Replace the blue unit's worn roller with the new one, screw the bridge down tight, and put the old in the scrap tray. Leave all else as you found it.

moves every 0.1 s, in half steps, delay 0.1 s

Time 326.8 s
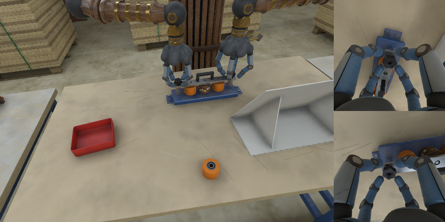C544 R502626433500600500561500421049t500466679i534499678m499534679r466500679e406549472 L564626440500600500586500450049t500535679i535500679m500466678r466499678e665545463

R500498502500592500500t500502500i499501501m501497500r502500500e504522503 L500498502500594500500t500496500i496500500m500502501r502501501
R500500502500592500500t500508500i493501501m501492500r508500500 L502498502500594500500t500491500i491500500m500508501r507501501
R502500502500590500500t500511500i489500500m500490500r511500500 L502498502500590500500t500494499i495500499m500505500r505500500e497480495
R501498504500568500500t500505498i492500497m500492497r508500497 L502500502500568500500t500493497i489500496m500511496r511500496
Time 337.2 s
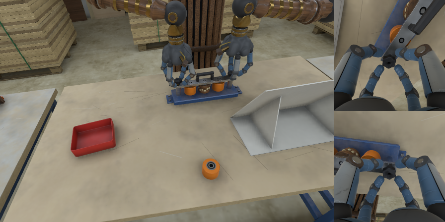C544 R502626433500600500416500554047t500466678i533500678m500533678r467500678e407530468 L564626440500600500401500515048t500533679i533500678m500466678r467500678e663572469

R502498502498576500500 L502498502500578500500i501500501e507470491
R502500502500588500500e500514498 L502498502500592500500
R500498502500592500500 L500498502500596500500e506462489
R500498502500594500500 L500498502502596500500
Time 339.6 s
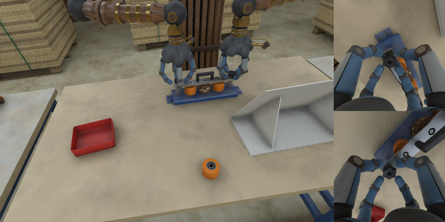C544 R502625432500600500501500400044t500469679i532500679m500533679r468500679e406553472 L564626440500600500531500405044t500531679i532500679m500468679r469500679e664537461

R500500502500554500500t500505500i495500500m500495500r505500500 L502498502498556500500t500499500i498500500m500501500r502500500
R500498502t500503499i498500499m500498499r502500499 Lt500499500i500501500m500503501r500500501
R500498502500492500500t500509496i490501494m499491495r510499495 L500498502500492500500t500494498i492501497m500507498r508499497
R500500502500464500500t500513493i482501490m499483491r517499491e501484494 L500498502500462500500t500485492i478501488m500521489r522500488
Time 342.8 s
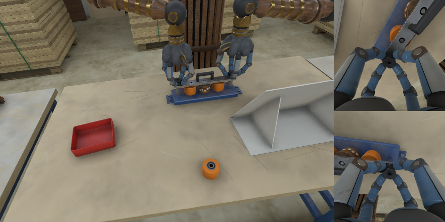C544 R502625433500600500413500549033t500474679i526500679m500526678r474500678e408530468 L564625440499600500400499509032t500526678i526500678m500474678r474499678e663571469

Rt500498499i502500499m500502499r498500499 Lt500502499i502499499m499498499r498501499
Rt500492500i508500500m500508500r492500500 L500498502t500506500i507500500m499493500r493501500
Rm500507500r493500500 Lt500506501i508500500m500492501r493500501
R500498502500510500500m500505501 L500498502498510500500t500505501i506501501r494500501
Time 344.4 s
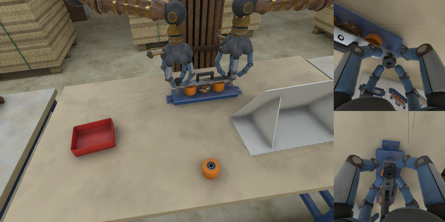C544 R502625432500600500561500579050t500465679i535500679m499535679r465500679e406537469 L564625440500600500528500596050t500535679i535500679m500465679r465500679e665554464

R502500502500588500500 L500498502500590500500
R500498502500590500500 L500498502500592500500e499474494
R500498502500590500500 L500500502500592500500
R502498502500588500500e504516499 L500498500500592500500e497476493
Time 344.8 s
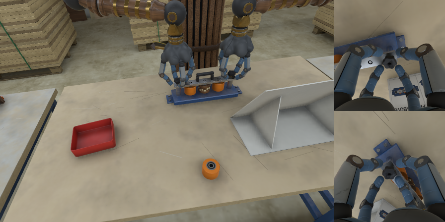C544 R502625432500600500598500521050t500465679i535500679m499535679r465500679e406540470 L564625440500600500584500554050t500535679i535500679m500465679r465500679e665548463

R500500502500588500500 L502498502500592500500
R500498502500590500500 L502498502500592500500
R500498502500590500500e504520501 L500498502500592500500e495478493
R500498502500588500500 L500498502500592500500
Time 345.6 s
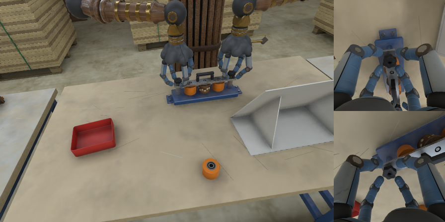C544 R502625432500600500537500407050t500465679i535500679m499535679r465500679e406550472 L564625440500600500564500423050t500535679i535500679m500465679r465500679e665539462

R500498502500588500500t500511500i489500500m501489500r511500500 L502498502500592500500t500489501i489500501m500511500r511500500e498484498
R502500502500580500500t500505498i493500498m500493497r508500497 L500498502500582500500t500498500i497500499m500504499r504500499
R501500504500556500500t500501500i499500500m500498500r502500500 L500498502500558500500t500490495i485500493m500516493r516500493
R500500502500526500500t500501500i497500500m500497500r503500500 L502500502500528500500t500496500i495500500m500504500r504500500
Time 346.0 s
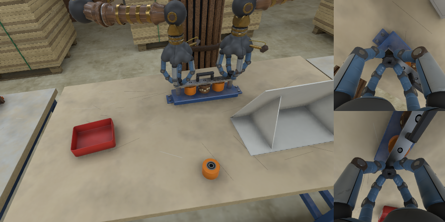C544 R502625433500600500475500403033t500473678i527500678m500526678r474500678e406555473 L564625440500600500504500400035t500528679i528500679m500473679r473500678e664534461

R500498502498496500500t500506498i492500497m500492497r508500497 L502498502498496500500t500491497i489500496m500510496r510500496e502500500
R502498502498466500500t500516492i477500488m500478488r523500488 L502498502498464500500t500484493i478501489m501520489r520500489e502504500
R502498502500436500500t500515492i478499488m500479488e502478490 L500500502500434500500t500479488i471501482m501528482r528501482
R502496502500416500500t500515492i477499488m500478488r522500488 L500498502500414500500t500483490i476500486m500524486r523501486
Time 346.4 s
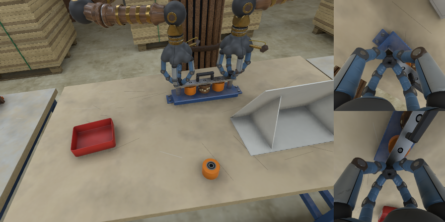C544 R502626432500600500487500401028t500476677i524501677m499524677r477500677e406556473 L564625440500600500516500401028t500525679i524500678m500477678r477499677e664534461

R502496502500410500500t500517491i475498486m501476486r525500486e501472492 L502498502500408500500t500485491i478499487m500521488r520501488e502518502
R499494504500410500500r525500485 L502498502500408502500t500486493i480499489m499519490r518501490
R499496504500410500500 L502498502500408500500t500487493m500518490e502520502
R502496502500412500500t500516491r524500486 L501498504500408500500
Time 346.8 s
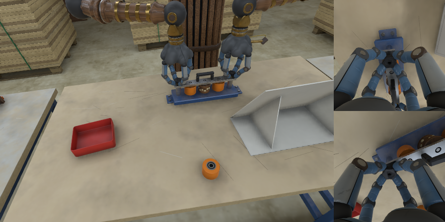C544 R502626432500600500553500415028t500476677i524501677m500523677r477500677e406549472 L564625440500600500577500436028t500524678i524500678m500477678r477499677e665538462

R500496502500412500500e503474492 L501498504500408500500i481500489m500519489e500520502
R499496504500410500500i476498486m501477487r523501486 L501498504500408500500
R499496504498410500500 L501498504500408500500
R500496502498410500500e503480494 L499498504500408500500e496522501
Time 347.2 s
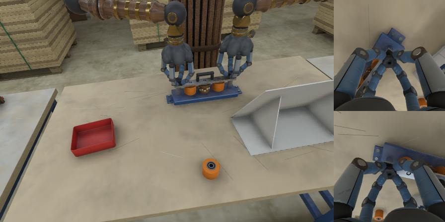C544 R502626432500600500595500470028t500476677i524501677m500524677r477500677e406544471 L564625440500600500600500503028t500524678i524500678m499477678r476499677e665543462

R500496502500410502500 L499498504500408500500
R500496502500410502500 L501498504500408500500e496520501
R500496502500412500500 L501498504500408500500
R499496504500412500500e503486496 L499498504500408500500t500486493i480500489m500520489r519502490
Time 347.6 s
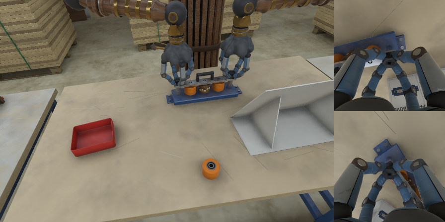C544 R502626432500600500592500538028t500476677i524501677m500524677r477501677e406540470 L564625440500600500573500568028t500524678i524499678m500477678r476499677e666547463

R499496504500410500500 L499498504500408500500
R500496502500410500500e505482495 L499498504500408500500
R500496502500410500500 L499498504500408500500
R500496502498410500500 L499498504500410500500e495526503
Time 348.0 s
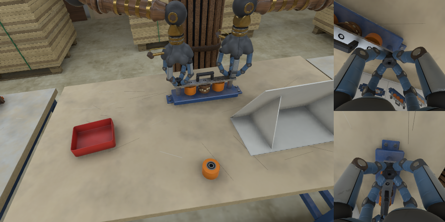C544 R502626432500600500546500589028t500476677i524501677m500524677r477500677e407536469 L564625440500600500510500600028t500524678i524499678m499477678r476499677e666554465

R500496502498410500500e503482496 L499498504500410500500
R500496502500412500500 L499498504500408500500
R500496502500412500500t500515492m502477487r523501487 L499498504500408500500e493532507
R500496502500410500500 L499498504500408500500
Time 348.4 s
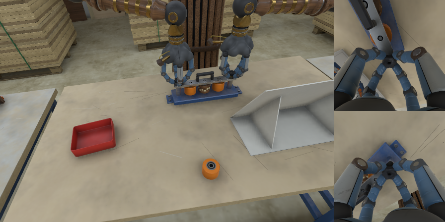C544 R502626433500600500478500598028t500476677i524501677m500524677r477500677e407533469 L564625440500600500442500582028t500524678i524499678m499477678r476499677e665561466

R500496502500408500500 L497498504500406500500e493532507
R500496502500412500500t500510495i484498492m501485492r515501492 L497498504498410500500t500491496i487500494m500513494r512501494
R500496502500428500500t500502499i496500498m500496498r504500498e505492497 L497498504498428500500t500498499i497500499m500503499r503500499
R500496502500452500500t500499500i501500500m500501500r499500500 L497498504500450500500t500501500i501500500m500499500r499500500
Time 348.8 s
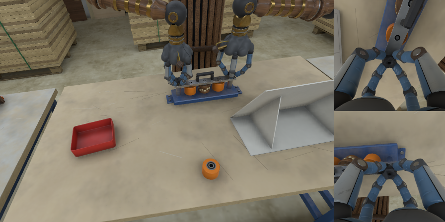C544 R502625433500600500421500562028t500476678i524501678m500524677r477501677e408531468 L564625440500600500403500526028t500525678i525499678m500476678r476499677e664568468

R500496502500476500500t500499500i501500500m500501500r499500500 L500500502500474500500t500501500m500499500r499500500
Rt500498500i501500500m500501500r499500500 L500500502t500502499i501500499m499499499r498501499
Rt500498499i502500499m500502499r498500499 Lt500503500i502500500m499498500r498501500
Rt500493500i507499500m500507500r493500500 Lt500507500i507500500m500492500r492501500
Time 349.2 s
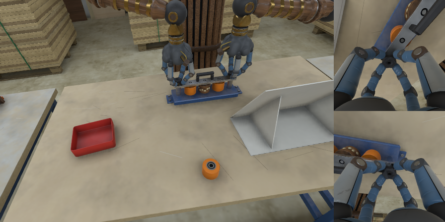C544 R502625433500600500412500548033t500473678i526501678m499526678r474500678e408529468 L564625440500600500400500509033t500527678i527500678m500474678r474499677e663571469

Rm501507501r492500501 Lt500507500i508500500m500491500r492501501
R500498502500506500500t500495501i506499501m501506501 L500498502500506500500t500505500e499490496
R500498502500524500500t500497501 L500498502500524500500i503500501m500497501e501484494
R500500502498546500500m500502501 L500498502500548500500
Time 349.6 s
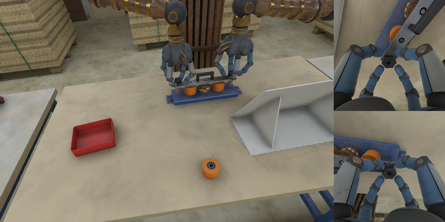C544 R502625432500600500415500552046t500467678i533500678m500533678r467500679e408529468 L564625440500600500401500513049t500534678i534500678m500466678r467500678e663570468

R502500502498570500500r499500500e500510500 L500498502500572500500e505476493
R502498502500586500500 L502498502500588500500
R502498502500590500500e500514500 L502500502500594500500r499500501e506464491
R500500502500590500500 L500500502500592500500
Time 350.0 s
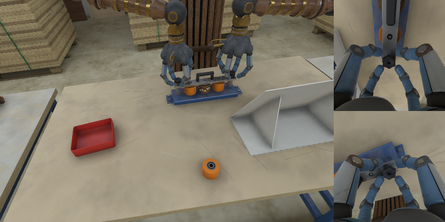C544 R502625432500600500456500590049t500465679i534500678m500535679r466500679e407531468 L564625440500600500425500566049t500534678i535500679m500465679r466500678e664565467

R500498502500590500500e500512500 L500498502500592500500
R500498502500590500500 L500498502502592500500
R502498502500588500500 L502496502502592500500e503470492
R502500502500588500500 L502498502500592502500
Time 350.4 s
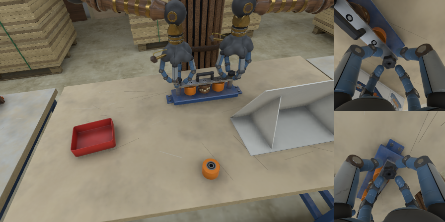C544 R502625432500600500525500597050t500465679i534500678m500535679r466500679e407534469 L564625440500600500488500599049t500534678i535500679m500465679r465500679e665557465

R500498502500590500500e502514498 L500498502500592500500e503474494
R501498504500590500500 L500498502500590500500
R501500504500588500500 L500498502500590500500e501474494
R500500502500588500500e504516499 L502500502500592500500
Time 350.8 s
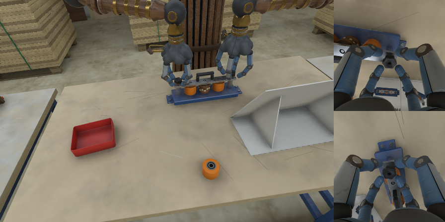C544 R502625433500600500582500558050t500465679i534500678m500535679r466500679e406538470 L564625440500600500556500583049t500534678i535500679m500465679r465500679e665551464

R500498500500590500500 L500498502500592500500
R500498502500590500500 L500498502500592500500e497476493
R502498502500590500500 L500498502500592500500
R500498502500590500500e502516500 L500498502500592500500
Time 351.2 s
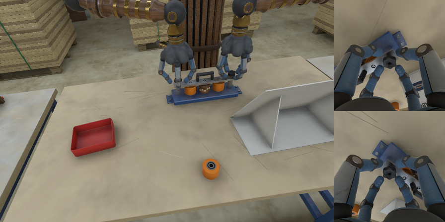C544 R502625432500600500600500491050t500465679i534500678m500535679r466500679e406542470 L564625440500600500597500525049t500534678i535500679m500465679r465500679e665545463

R500500502500588500500 L502498502500592500500
R502500502500588500500 L502498502500592500500e497478495
R502498502500590500500 L500498502500590500500
R500498502500590500500e504520501 L500498502500590500500
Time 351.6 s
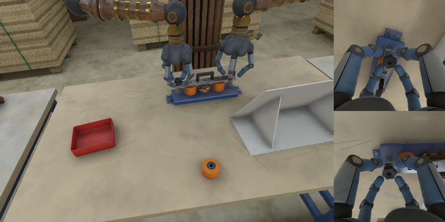C544 R502625432500600500570500429050t500465679i534500678m500535679r466500679e406546471 L564625440500600500589500455049t500534678i535500679m500465679r465500679e665540462

R499500504500588500500 L500500502500592500500
R500498502500588500500t500504500i497500501m500495500r504500500 L502498502500592500500t500497501i496500500m500504500r505500500e495478495
R502498502500590500500t500510500i492500501m500490500r509500500e502520502 L502498502500592500500t500491501i490500500m500510500r510500500
R500498502500586500500t500503499i497500499m500495498r504500499 L500498502500588500500t500498500i496500499m500504499r504500499
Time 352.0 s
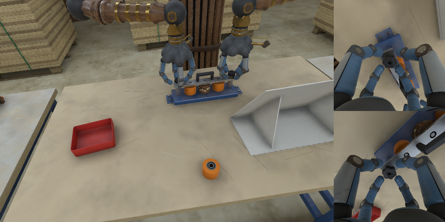C544 R502625432500600500508500400045t500467679i533500679m500532679r467500679e406551472 L564625440500600500537500407046t500533679i533500679m500467679r467500679e664536461

R500498502500564500500t500511495i484500492m500483492r516500493 L500498502500564500500t500489495i484500493m500516493r517500493
R502500502500536500500t500504500i495500500m500496500r504500500 L502500502500536502500t500495500i496500500m500504500r505500500
R502500502500504500500t500499502i503500502m500504502r501500502 L502500502500506502500t500494498i493500497m500507497r507500497
R502498502500474500500t500504497i492500496m499492496r508499496 L500498502500476500500t500488494i481501490m501518491r518499490
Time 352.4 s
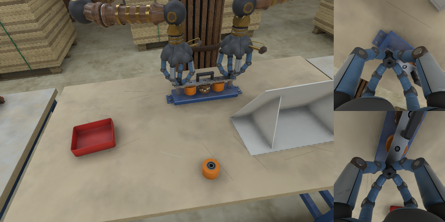C544 R502625432500600500468500405032t500474678i526500678m500525678r475500678e406555473 L564625440500600500497500400031t500525679i526499678m499475678r475500678e664533461

R502502502500444500500t500514491i477500486m500477486r522499486e501482494 L500502502500442500500t500481487i471501481m501529481r529500480e498510498
R502500502500420500500t500519488i472500482m500471482r528500482 L500500502500418500500t500484491i476500486m500523487r523500486
R501496504498410500500t500519489i471499482m502471482r529502481 L502498502500408500500t500483490i473500483m500526484r526500484
R499496504498410500500t500519489i471498482m502471481r530503481e501474494 L502498502500408500500t500481489i471500482m500528483r528500483e500518502
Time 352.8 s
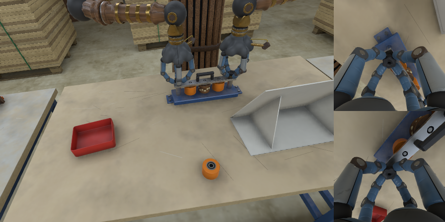C544 R502626432500600500515500401028t500476676i524501676m498523676r476498677e406552472 L564625440500600500544500410028t500524677i524500677m500477677r477500677e664535461

R500496502500410500500 L501498504498408500500m500528482r529500482
R500496502500410500500m503470481 L501498504500408500500
R500496502500412500500e503476492 L502498502500408500500e500520502
R500496502500412500500 L499498504500408500500i471501482m501528482
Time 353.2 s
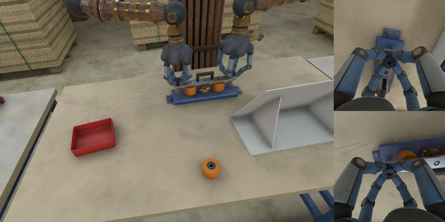C544 R502625432500600500576500435028t500476676i524501676m499523676r477499676e406547471 L564625440500600500592500462027t500524677i524499677m499477676r477500677e665540462

R500496502500410500500 L499498504500408500500
R500496502500410500500e503480494 L501498504500408500500e498520502
R499496504500410500500 L501498504500408500500
R499496504498410500500i471497482r529504481 L499498504500408500500
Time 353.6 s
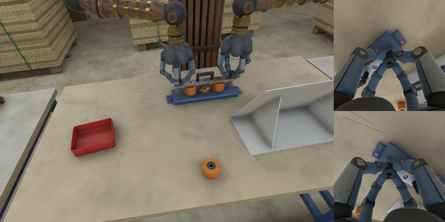C544 R502625432500600500600500499028t500476676i524501676m499523676r477499676e406542470 L564625440500600499595500532027t500524677i524499677m499477676r477500677e666544463

R500496502498410500500e505480495 L499498504500408500500e498522502
R500496502500412500500 L499498504500408500500
R500496502500412500500 L499498504500408500500
R500496502500410500500e505484495 L499498504500408500500e499526504
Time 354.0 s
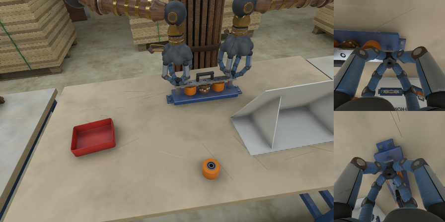C544 R502625432500600500577500563028t500476676i524501676m499523676r477499676e406538470 L564625440500600500550500587027t500524677i524499677m499477676r477500677e665550463

R500496502498410500500 L499498504500408500500
R500496502498410500500 L499498504500410500500e499530506
R500496502500410500500 L499498504500410502500e497526506
R500494502500410500500 L499498504500408500500
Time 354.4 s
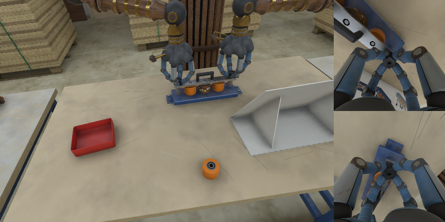C544 R502625432500600500518500598028t500476676i524500676m499523676r477499676e406535469 L564625440500600500481500598027t500524677i524499677m499477676r477500677e665556465

R500496502500412500500e505484495 L499498504500408500500
R500496502500412500500 L497496504500408500500
R500496502498410500500 L499496504500408500500e491528505
R500496502498412500500 L500496502500410500500
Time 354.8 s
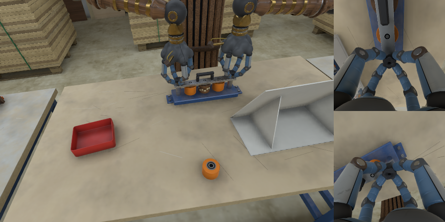C544 R502625432500600500450500587028t500476676i524500676m500523676r477500676e407531468 L564625440500600500420500561027t500524677i524499677m499477676r477500677e665563466

R500496502500426500500 L498494502498422500500
R500496502500442500500e505490497 L500496502498440500500e493518503
R500496502500466500500 L500496502500466500500
hold
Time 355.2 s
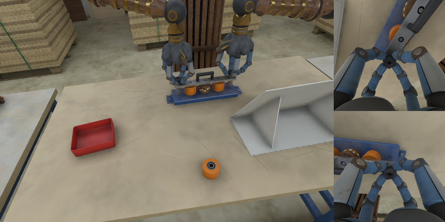C544 R502624432500600500413500550028t500476676i524500676m500523676r477500676e407529468 L564624440500600500401500511027t500524677i524499677m499477676r477500677e664568468

Lt500482490i472500483m501526484r527499483
Lt500487493i480500489m501519490r519498489
hold
R500486502 L501488504
R499474504 L501474504i480501489r520499489
